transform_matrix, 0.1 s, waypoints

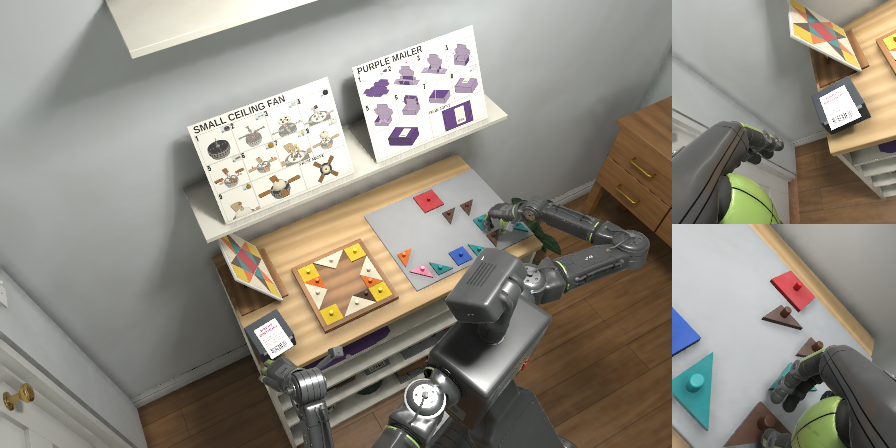R 284 -517 873, -1 0 -100, 100 -9 -1, 23, tips 15 28 125, 24 66 125, 7 66 125, -10 40 66, -22 40 59. L 308 398 1125, -1 -1 -100, -100 0 1, 96, tips 15 12 123, 21 -106 124, 4 -106 125, -13 -107 122, -28 -104 102. Base. Camera -173 638 2400, 46 -41 -79, -72 -70 -5
right matrix: 0.085 0.996 -0.007 0.284 0.996 -0.085 0.000 -0.517 0.000 -0.007 -1.000 0.873; gripper: 0.023; thumb: 0.015 0.028 0.125; index: 0.024 0.066 0.125; middle: 0.007 0.066 0.125; ring: -0.010 0.040 0.066; little: -0.022 0.040 0.059
left matrix: 0.001 -1.000 -0.006 0.308 -1.000 -0.001 -0.007 0.398 0.007 0.006 -1.000 1.125; gripper: 0.096; thumb: 0.015 0.012 0.123; index: 0.021 -0.106 0.124; middle: 0.004 -0.106 0.125; ring: -0.013 -0.107 0.122; little: -0.028 -0.104 0.102
base: 0.000 0.000 0.000

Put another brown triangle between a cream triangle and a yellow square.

right matrix: 0.085 0.996 -0.009 0.284 0.996 -0.085 0.006 -0.517 0.005 -0.009 -1.000 0.870; gripper: 0.020; thumb: 0.015 0.031 0.124; index: 0.024 0.064 0.125; middle: 0.007 0.063 0.125
left matrix: 0.000 -1.000 -0.002 0.307 -1.000 0.000 -0.001 0.398 0.001 0.002 -1.000 1.125
